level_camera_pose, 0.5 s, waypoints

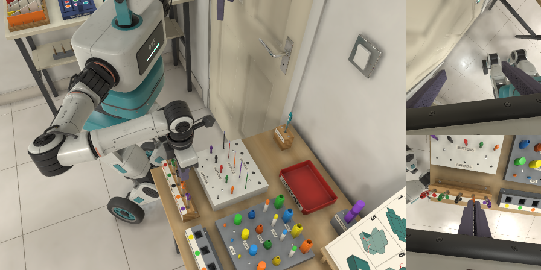R -57 852 527, 0 100 0, 38 0 -93, 3. L 86 703 1181, 0 100 0, -32 0 -95, 128. Base. Camera 988, 0 78 62, 100 0 0
R486713382500600500538500407003 L522676545500600500468500405128 B500500500

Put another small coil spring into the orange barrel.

R484715381500600500538500407000
